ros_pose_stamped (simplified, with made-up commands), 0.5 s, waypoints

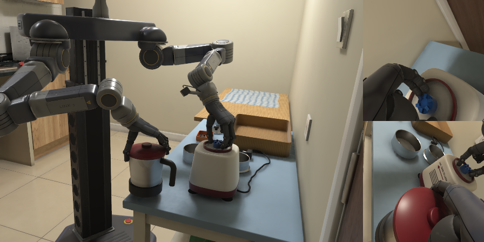R 422 -53 143, 0 0 -100, 9 100 0, 96, tips 15 -10 122, 22 120 114, 4 117 118, -13 116 117, -28 113 96. L 522 178 168, 0 0 -100, -100 -8 0, 42, tips 15 -18 124, 24 -75 125, 6 -75 125, -10 -40 66, -22 -39 59. Base. Camera 1133 -526 516, -72 63 -29, 65 76 5
right_pose: {position: {x: 0.4224, y: -0.0533, z: 0.1426}, orientation: {x: 0.045, y: 0.999, z: -0.001, w: 0.001}}
right_gripper: {position: 0.0960}
right_thumb: {thumb_x: 0.0153, thumb_y: -0.0102, thumb_z: 0.1217}
right_index: {index_x: 0.0215, index_y: 0.1197, index_z: 0.1140}
right_middle: {middle_x: 0.0044, middle_y: 0.1171, middle_z: 0.1185}
right_ring: {ring_x: -0.0126, ring_y: 0.1156, ring_z: 0.1165}
right_little: {little_x: -0.0275, little_y: 0.1126, little_z: 0.0963}
left_pose: {position: {x: 0.5223, y: 0.1779, z: 0.1677}, orientation: {x: 0.735, y: -0.678, z: 0.000, w: 0.003}}
left_gripper: {position: 0.0419}
left_thumb: {thumb_x: 0.0150, thumb_y: -0.0181, thumb_z: 0.1240}
left_index: {index_x: 0.0239, index_y: -0.0748, index_z: 0.1250}
left_middle: {middle_x: 0.0063, middle_y: -0.0752, middle_z: 0.1251}
left_ring: {ring_x: -0.0099, ring_y: -0.0402, ring_z: 0.0660}
left_little: {little_x: -0.0215, little_y: -0.0388, little_z: 0.0594}
base: {forward: 0.0000, left: 0.0000, turn_left: 0.000}

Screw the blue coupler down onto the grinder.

right_pose: {position: {x: 0.4223, y: -0.0537, z: 0.1438}, orientation: {x: 0.045, y: 0.999, z: 0.000, w: 0.001}}
right_thumb: {thumb_x: 0.0113, thumb_y: 0.0289, thumb_z: 0.1227}
right_index: {index_x: 0.0184, index_y: 0.0992, index_z: 0.1203}
right_middle: {middle_x: 0.0061, middle_y: 0.0981, middle_z: 0.1215}
right_ring: {ring_x: -0.0096, ring_y: 0.1056, ring_z: 0.1195}
right_little: {little_x: -0.0278, little_y: 0.1137, little_z: 0.0951}
left_pose: {position: {x: 0.5232, y: 0.1775, z: 0.1679}, orientation: {x: 0.978, y: -0.209, z: -0.003, w: 0.000}}
left_thumb: {thumb_x: 0.0153, thumb_y: -0.0181, thumb_z: 0.1237}
left_ring: {ring_x: -0.0099, ring_y: -0.0402, ring_z: 0.0662}
left_little: {little_x: -0.0207, little_y: -0.0395, little_z: 0.0595}
